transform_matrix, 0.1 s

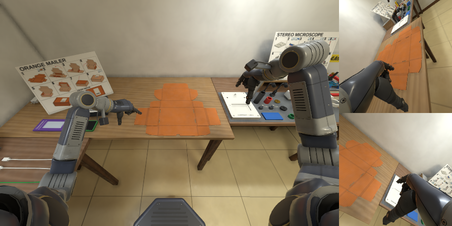R 542 -328 1018, 0 0 -100, 100 0 0, 72, tips 15 -12 123, 16 105 124, 6 43 75, -10 40 66, -21 39 60. L 520 206 869, 14 -2 -99, -54 84 -9, 72, tips 15 12 123, 16 -106 124, 6 -43 75, -10 -40 66, -21 -39 60. Base. Head 0 48. Camera 112 0 1361, 67 0 -75, 0 -100 0
right matrix: 0.000 1.000 -0.002 0.542 1.000 0.000 0.000 -0.328 0.000 -0.002 -1.000 1.018; gripper: 0.072; thumb: 0.015 -0.012 0.123; index: 0.016 0.105 0.124; middle: 0.006 0.043 0.075; ring: -0.010 0.040 0.066; little: -0.021 0.039 0.060
left matrix: -0.829 -0.542 0.138 0.520 -0.549 0.836 -0.016 0.206 -0.106 -0.089 -0.990 0.869; gripper: 0.072; thumb: 0.015 0.012 0.123; index: 0.016 -0.106 0.124; middle: 0.006 -0.043 0.075; ring: -0.010 -0.040 0.066; little: -0.021 -0.039 0.060
base: 0.000 0.000 0.000
head: -0.001 0.838

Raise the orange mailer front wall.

right matrix: -0.030 1.000 -0.007 0.548 0.999 0.030 -0.013 -0.326 -0.013 -0.007 -1.000 1.011; gripper: 0.071; thumb: 0.015 -0.010 0.124; index: 0.015 0.104 0.124
left matrix: -0.825 -0.549 0.133 0.526 -0.554 0.832 -0.002 0.206 -0.110 -0.075 -0.991 0.868; gripper: 0.071; thumb: 0.015 0.010 0.124; index: 0.015 -0.104 0.124
head: 0.001 0.839
